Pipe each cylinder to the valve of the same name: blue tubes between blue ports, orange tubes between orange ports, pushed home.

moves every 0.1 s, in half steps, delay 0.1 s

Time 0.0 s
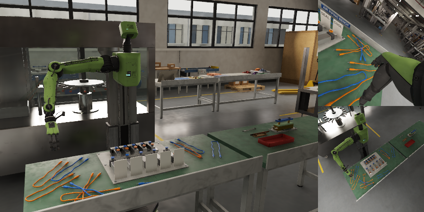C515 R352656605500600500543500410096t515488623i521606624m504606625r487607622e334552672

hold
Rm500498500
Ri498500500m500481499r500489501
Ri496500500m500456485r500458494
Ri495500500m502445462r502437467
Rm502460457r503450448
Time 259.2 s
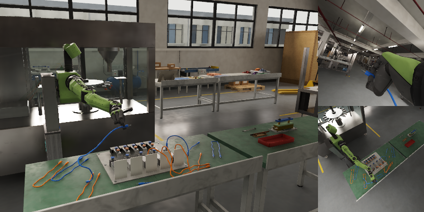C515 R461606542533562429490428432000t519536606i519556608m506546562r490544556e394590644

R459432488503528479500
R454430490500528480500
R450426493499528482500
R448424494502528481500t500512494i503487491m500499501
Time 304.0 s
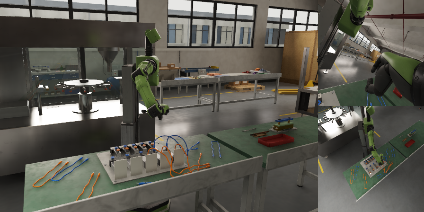C515 R513626660513578561536439571009t517530606i518564608m506543574r490540566e475560660

B466498566
R500500500 B463498572
B461497575
B460497577
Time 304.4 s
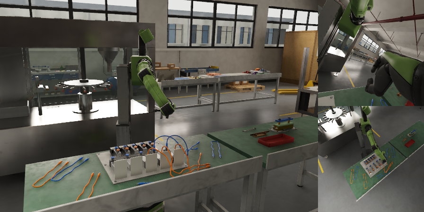C515 R523626671501578562522439576009t517530606i518564608m506543574r490540566e485560664

B460497578
R500500500 B460497578
B460497578
B461497575
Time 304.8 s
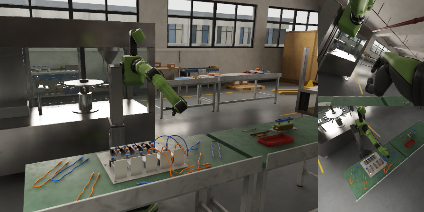C515 R533626690484578560500439579009t517530606i518564608m506543574r490540566e500560674

B463497571
B466498566
B469498560
B473498554
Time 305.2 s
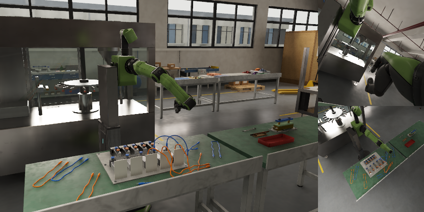C515 R536626706472578555483439578009t517530606i518564608m506543574r490540566e507560683

B476498547
R500500500 B481499537
B485499528
R501500498 B490499520
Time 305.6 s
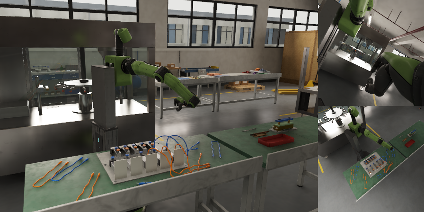C515 R537626716464578551473439575009t517530606i518564608m506543574r490540566e511560689

B495499511
R500500500 B496499501
B488499491
B476500478
